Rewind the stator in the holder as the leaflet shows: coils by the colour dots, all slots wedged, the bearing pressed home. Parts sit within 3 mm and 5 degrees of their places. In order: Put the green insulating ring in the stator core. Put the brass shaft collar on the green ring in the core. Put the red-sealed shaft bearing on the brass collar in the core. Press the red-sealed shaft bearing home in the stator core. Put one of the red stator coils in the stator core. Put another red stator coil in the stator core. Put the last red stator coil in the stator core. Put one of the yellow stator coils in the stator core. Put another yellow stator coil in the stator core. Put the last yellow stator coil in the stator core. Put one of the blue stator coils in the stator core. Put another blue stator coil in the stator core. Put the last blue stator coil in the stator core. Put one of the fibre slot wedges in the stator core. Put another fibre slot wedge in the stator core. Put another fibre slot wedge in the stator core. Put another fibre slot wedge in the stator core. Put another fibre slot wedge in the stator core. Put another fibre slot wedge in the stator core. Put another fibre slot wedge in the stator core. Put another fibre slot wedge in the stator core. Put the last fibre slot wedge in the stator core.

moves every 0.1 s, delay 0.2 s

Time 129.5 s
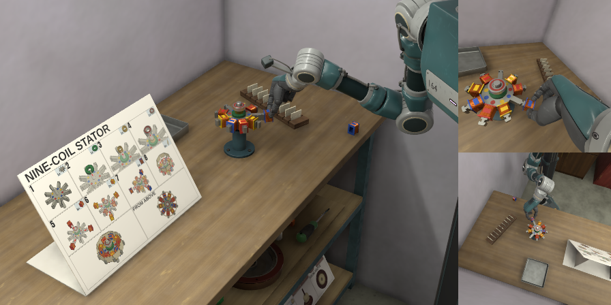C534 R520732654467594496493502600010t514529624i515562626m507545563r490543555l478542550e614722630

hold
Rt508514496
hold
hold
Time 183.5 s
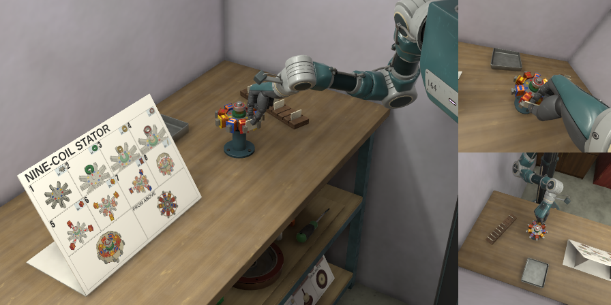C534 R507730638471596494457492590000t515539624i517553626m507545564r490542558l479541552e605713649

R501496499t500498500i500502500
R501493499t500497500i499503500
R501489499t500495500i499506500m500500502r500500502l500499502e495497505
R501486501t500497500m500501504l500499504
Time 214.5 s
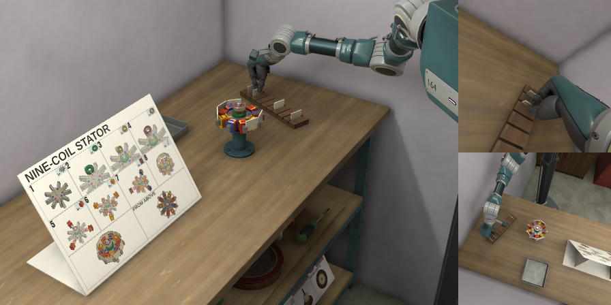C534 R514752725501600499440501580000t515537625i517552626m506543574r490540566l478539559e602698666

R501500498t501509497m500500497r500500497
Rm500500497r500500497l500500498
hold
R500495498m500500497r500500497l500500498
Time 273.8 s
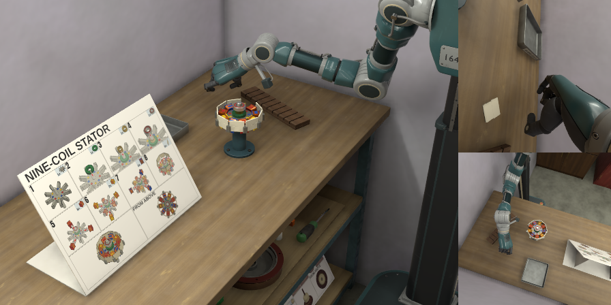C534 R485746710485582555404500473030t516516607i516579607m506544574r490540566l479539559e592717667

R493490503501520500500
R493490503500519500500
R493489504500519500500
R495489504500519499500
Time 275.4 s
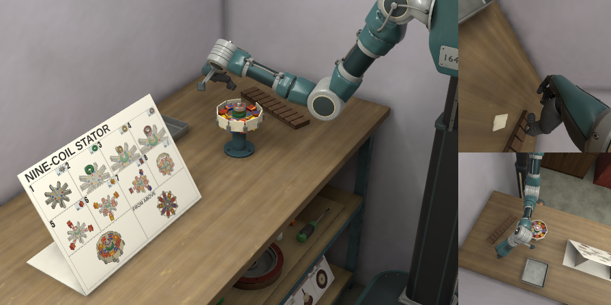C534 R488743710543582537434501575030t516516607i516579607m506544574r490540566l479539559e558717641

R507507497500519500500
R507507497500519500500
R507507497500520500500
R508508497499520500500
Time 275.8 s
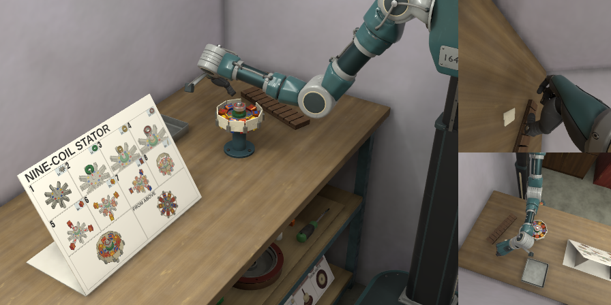C534 R490747708552582524457501590030t516516607i516579607m506544574r490540566l479539559e552714639

R508508497499519500500
R508508497500519500500
R508508497500519500500
R508507497500519500500
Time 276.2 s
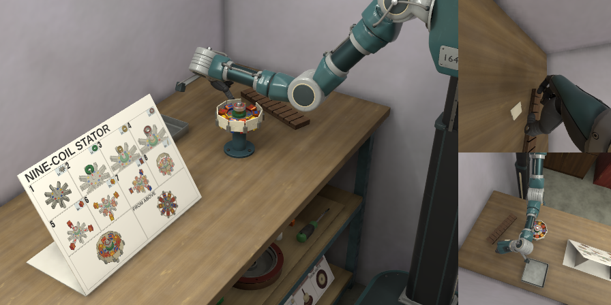C534 R493750706556582508484501599030t516516607i516579607m506544574r490540566l479539559e545709640

R508507497500519500500
R507507498500518500500
R507509498499515500500
R506511498499510500500
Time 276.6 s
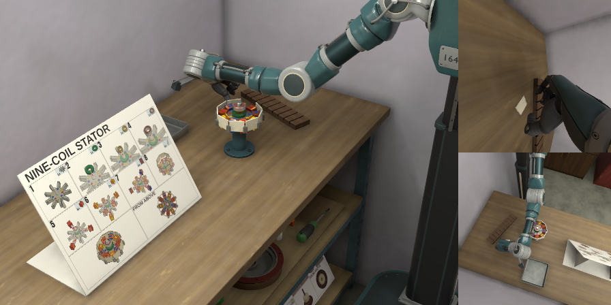C534 R496754704557582493512501599030t516516607i516579607m506544574r490540566l479539559e539703642

R504509498500505500500
hold
R502500500
hold
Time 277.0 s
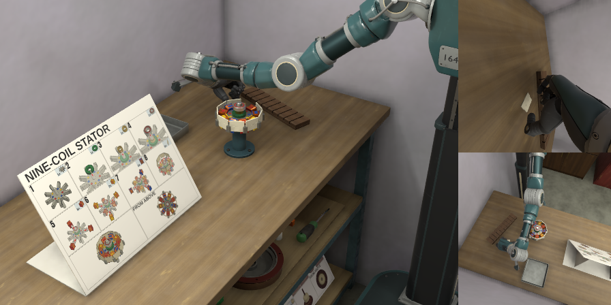C534 R497758703555582483527501596030t516516607i516579607m506544574r490540566l479539559e535699646

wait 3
R503498500
hold
R503499500
hold
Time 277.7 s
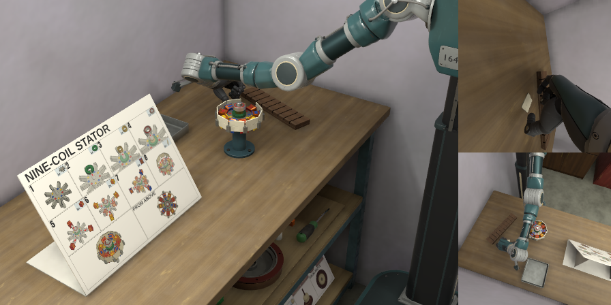C534 R497758704555582484527501596030t516516607i516579607m506544574r490540566l479539559e536699646

hold
R502505500500501500500
R503510500
R503511500500501500500
R502509499
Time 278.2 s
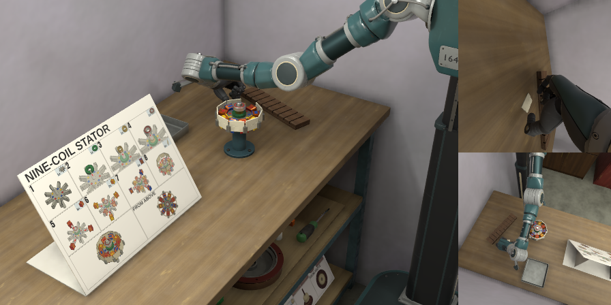C534 R498759704555582483528501596030t516516607i516579607m506544574r490540566l479539559e535698646

R502505499
hold
hold
hold
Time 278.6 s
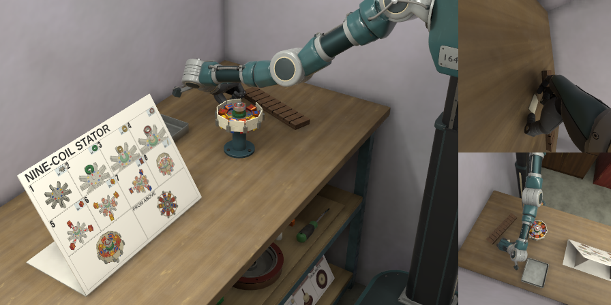C534 R498763704555582483529501596030t516516607i516579607m506544574r490540566l479539559e535697648

R502499499
R502501499
R502502500
R502499499
hold
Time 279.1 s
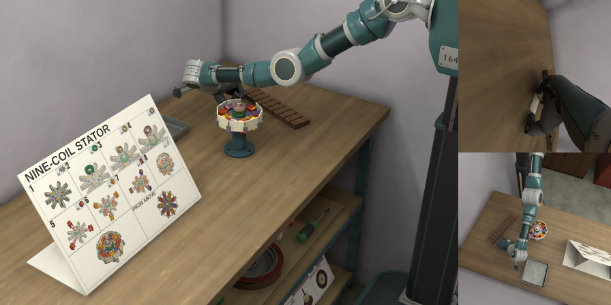C534 R498764704555582483529501596030t515516607i516579607m506544574r490540566l479539559e535697649

hold
hold
hold
Rt501500500
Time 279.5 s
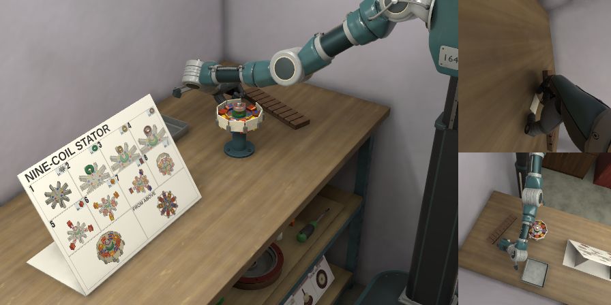C534 R498764704555582483529501596030t515516607i516578607m506544574r490540566l479539559e534696649

Ri500499500
R502499500t501504499i500495500
hold
Rt501504499i501495500
R503500499t501504500i501495500
Ri501495500
Rt500503500i500495500
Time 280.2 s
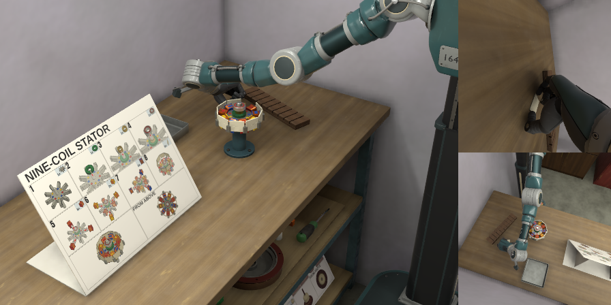C534 R498764704555582483529501596024t516520606i516574607m506544574r490540566l479539559e534696649

Rt500498500i500500501
Rt500500499i501498499m500500499r500500499l500500499
Rt500502499i501497499m500500497r500500497l500500497
Rt500504499i501495499l501500497
Rm500500497r500500497
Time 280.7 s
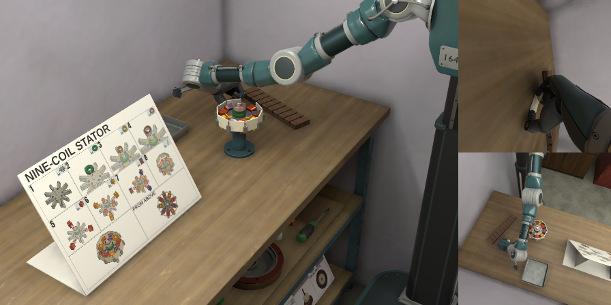C534 R498764704555582483529501596022t517520606i517571607m506544574r490540566l479539559e534696649

Rt500503499m500500497r500500497l501501498
Rm500500497r500500497l500500498
Rm500500497r500500497l500500498
Rm500500497l500500498
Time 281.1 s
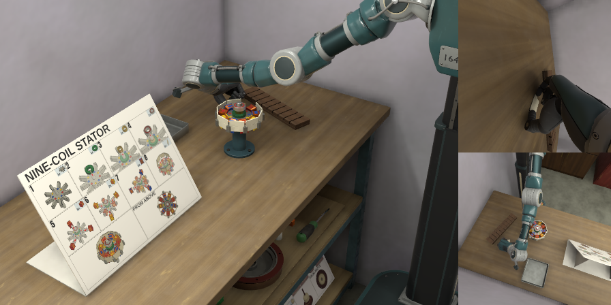C534 R498764704555582483529501596021t517521607i517571607m506544570r490540562l479539556e534696649

hold
Rm500501498r500501499l500501499
hold
R502498499
R502493499500499502500m500500499r499501499l500501499
R503485499501497504500i500496499
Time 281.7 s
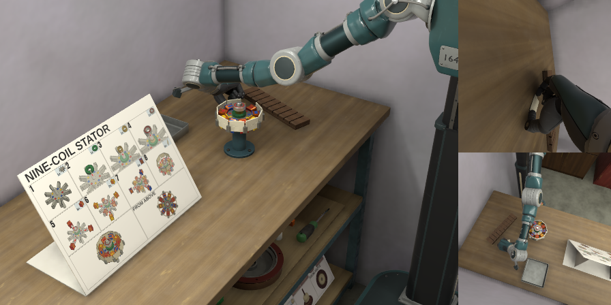C534 R498764704555582483528501596022t517521607i517571607m506545565r491540559l479540553e534696649

R504480498502493507500t500501499i500497499m500500501r500501500
R504479497502490511500m500499502l500499501
R504481495502488514500r500500502l501499502
R504481493502487515500m500499502
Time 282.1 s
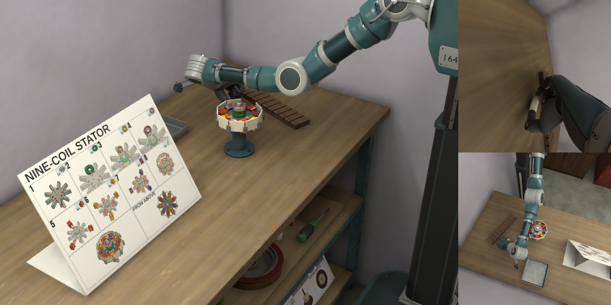C534 R498759704551585486524501597022t517521607i517571608m506545565r490541558l478541552e539703643

R505483490501486515500i501496499m500500501
R506485488501487515500t500502499
R507486486500487515500i501495498m500501499r500501499
R506486486499487515500t500503499r500501498l500501499
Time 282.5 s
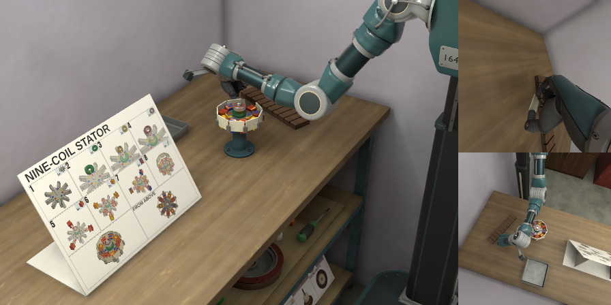C534 R499752701534594496505502600021t517521606i517571608m506544567r490541560l479540554e551715632

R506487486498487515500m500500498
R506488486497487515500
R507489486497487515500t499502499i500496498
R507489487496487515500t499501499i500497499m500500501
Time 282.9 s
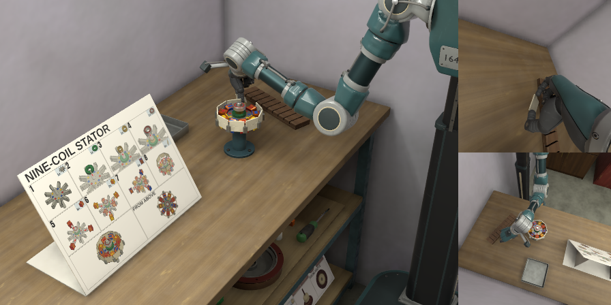C534 R500747696513599500486502599021t517521607i517571608m506544566r490542559l478541553e563721624

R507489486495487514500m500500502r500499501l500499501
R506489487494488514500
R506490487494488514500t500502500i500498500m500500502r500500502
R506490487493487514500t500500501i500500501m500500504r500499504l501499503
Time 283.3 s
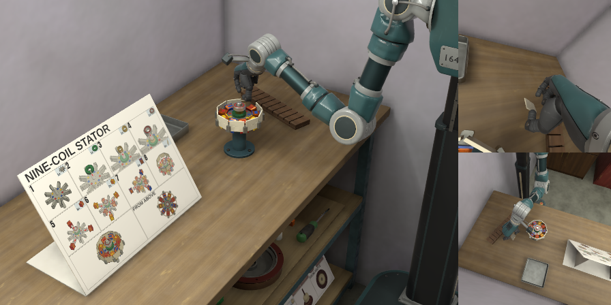C534 R501742690492600495467502594019t516522606i517569607m506544566r490542558l478541553e573724619

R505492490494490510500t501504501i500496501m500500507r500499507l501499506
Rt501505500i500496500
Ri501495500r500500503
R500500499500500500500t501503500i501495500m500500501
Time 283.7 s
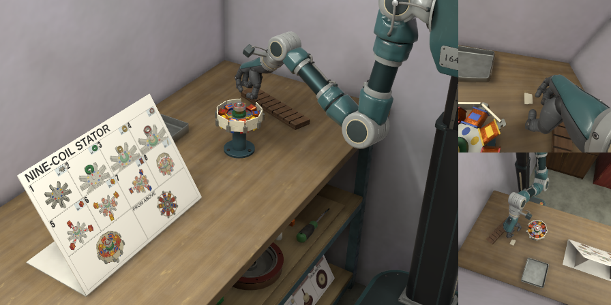C534 R503738685476596484451503587017t516523607i517567608m506544571r490540563l479539557e581726618

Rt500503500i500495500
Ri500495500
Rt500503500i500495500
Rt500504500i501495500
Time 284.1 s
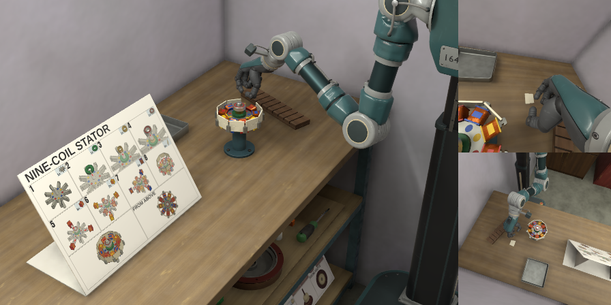C534 R503738684475595483451503587008t518529606i518561608m506544574r490540566l479539560e581726618

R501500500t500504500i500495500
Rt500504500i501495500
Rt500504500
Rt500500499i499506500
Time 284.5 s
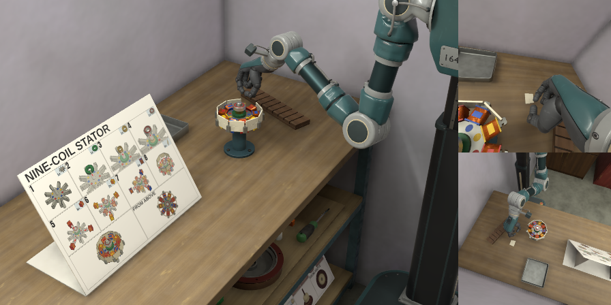C534 R503738684475595483451503587001t517533607i519555608m506544574r490540566l479539560e581726618

R499500502501497499500t500493501i498513499
R496501505501494498500t500487500i498517499
R492510508502489497500t499484501i498517500
R489520510504485496500t497487501i498514500
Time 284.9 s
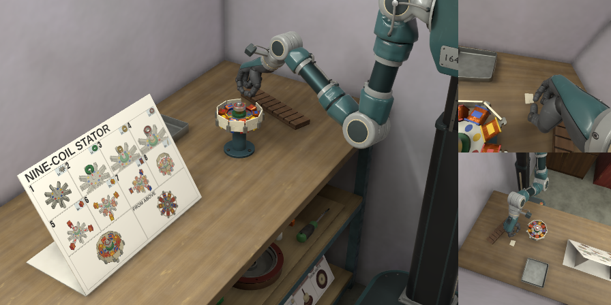C534 R502738684476596483449503586002t517534606i518559608m506544574r490540566l479539560e581726619

R488525510505482495500t498492500
R488525510505481496500
R488525510505482497500t501498500
R489524510505484497500t501499500
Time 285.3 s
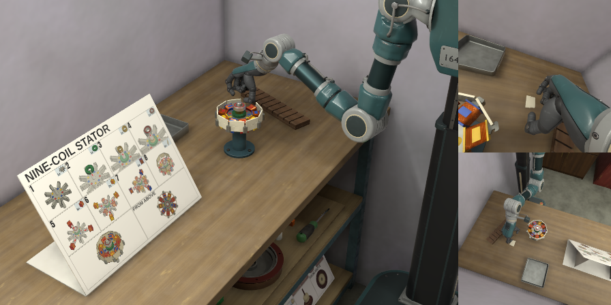C534 R498745688485598483433503575028t515517608i516578608m506544574r490540566l479539560e582726629

R492521507504488498500
R496518504503493499500
R499512501
R501504499501499500500
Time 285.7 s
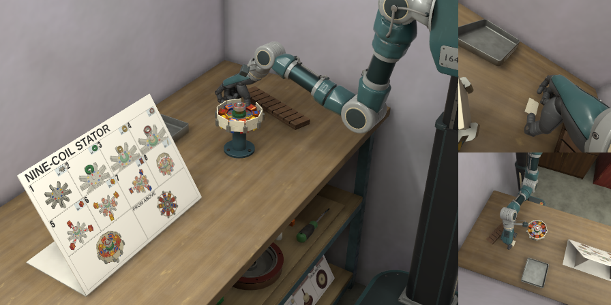C534 R494755692493599487419502559031t516516607i516579608m506544574r490540566l479539560e583725639

hold
R501499499
hold
hold
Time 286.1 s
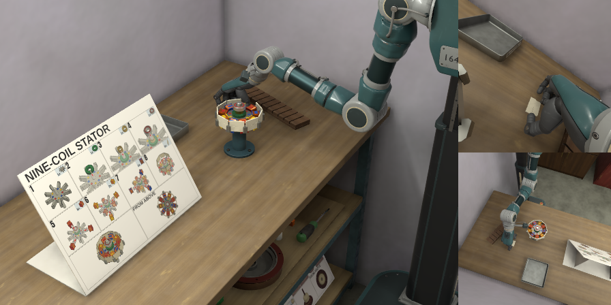C534 R494759693494599489416502555031t516515607i516579608m506544574r490540566l479539560e583725639

R500500499
R499500499
hold
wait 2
R501505499
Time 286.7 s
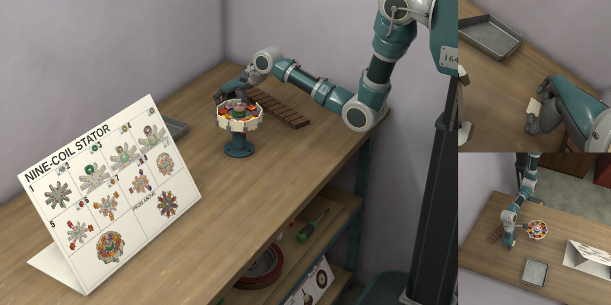C534 R493759693494599489417502555031t516515607i516579608m506544574r490540566l479539560e583725639

R501511499500499500500
R500513498
R500510499
R501506499
hold
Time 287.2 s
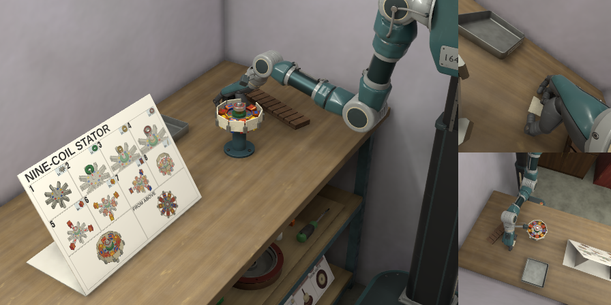C534 R493762693494599488416502554031t516515607i516579608m506544574r490540566l479539560e584725639

hold
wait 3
R501500500
R501502500
R501503500
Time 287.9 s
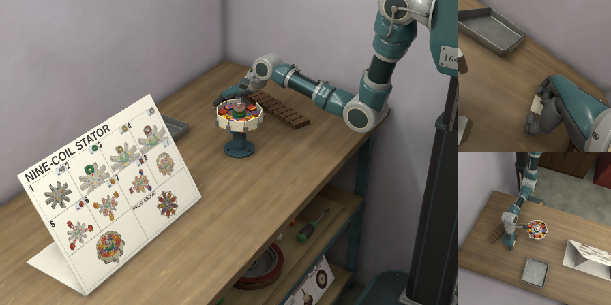C534 R493764693494599488416502554031t516515607i516579608m506544574r490540566l479539560e584725639

R501503499
R501504499
R501500500
hold
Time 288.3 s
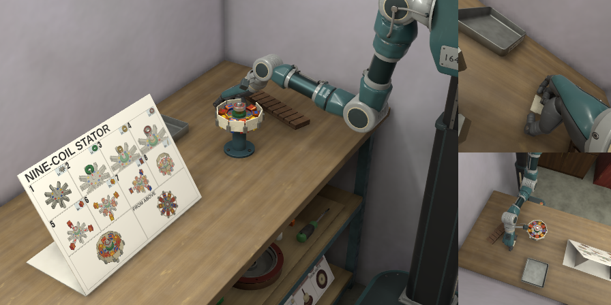C534 R493765693494599489416501554031t516516607i516579608m506544574r490540566l479539560e584725639

R500500499
Rt499500500
hold
hold
Rt500501500i500498500
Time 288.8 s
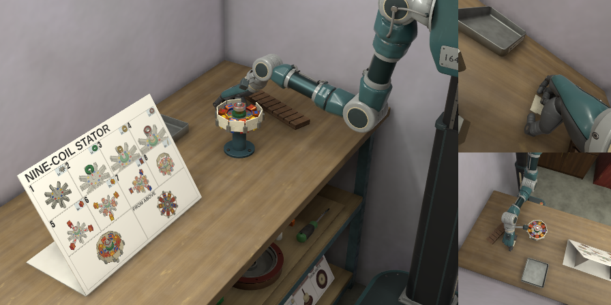C534 R493765693495599488416502554030t515516607i516579608m506544574r490540566l479539560e584725639

Rt501505499i501495500
hold
Rt501505500i501495500
Rt501503500i501495500
Ri500495500
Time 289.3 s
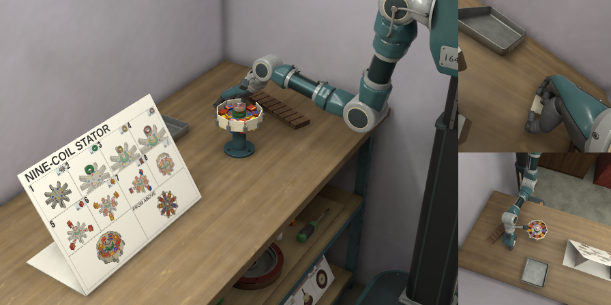C534 R493765693495599488416502554024t516520606i517574608m506544574r490540566l479539560e584725639

Rt500498500i500499500
Rt499501499i500498499m500500498r500500498l500500499
R501500500t499503499i500497499m500500497r500500497l500500497
R501501500t500504499i500496499m500500497
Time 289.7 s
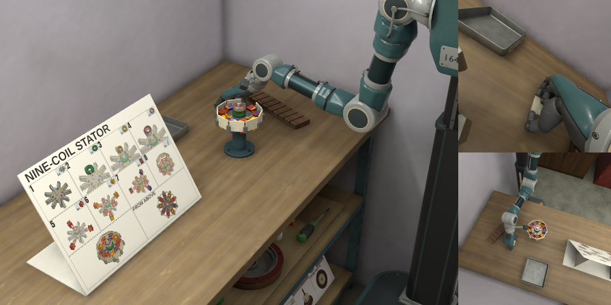C534 R493765693494599488416502554023t517520607i517571608m506544574r490540566l479539560e584725639

Ri501495499m500500497r500500497l501500497
Rm500500497r500500497
Rm500500497r500500497l500500498
Rm500500497r500500497l500500498
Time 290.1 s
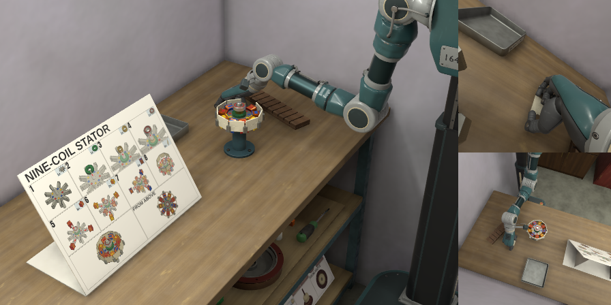C534 R493765693494599489416501554022t516521607i517571608m506544570r490540562l479539556e584725639

hold
Rm500500497r500501498l500501498
hold
hold
R501496499m500501499r499501499l500501499
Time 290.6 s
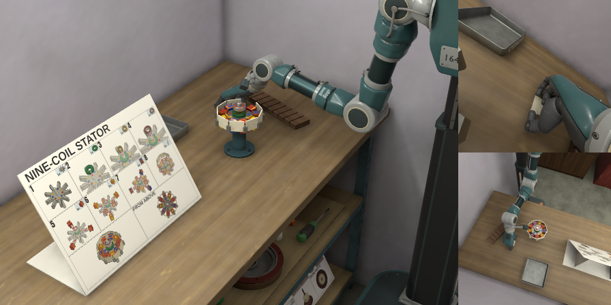C534 R493765693494599489416501554022t517521607i517571608m506544566r491540559l479540554e584725639

R501493499499500500500
R501490499499500501500
R501489499499500501500
R501490499498500501500
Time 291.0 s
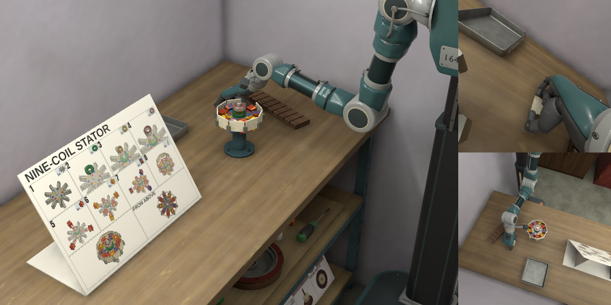C534 R493764693494599488416502554022t517521607i517571608m506545564r490542558l478541552e584725639

R501490499497500502500
R502490498495499504500
R504491497493499505500
R505491496491500505500
